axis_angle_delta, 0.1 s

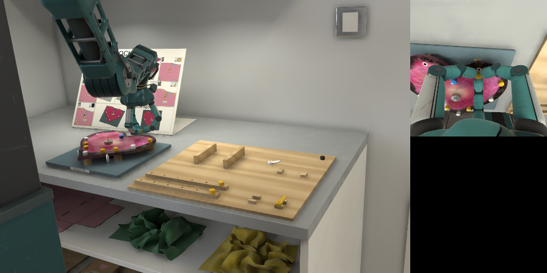R 514 258 911, 0 0 -100, -37 -93 0, 9, tips 0 -13 136, 11 6 136, -11 7 136. Base. Camera -411 -641 1314, 77 55 -32, 56 -82 -7

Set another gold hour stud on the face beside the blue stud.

position: 0.1 -0.1 -0.1; gripper: 0.0; thumb: 0.0 0.1 -0.1; index: -0.3 -0.2 -0.2; middle: 0.4 -0.2 -0.3
base: 0.0 0.0 0.0
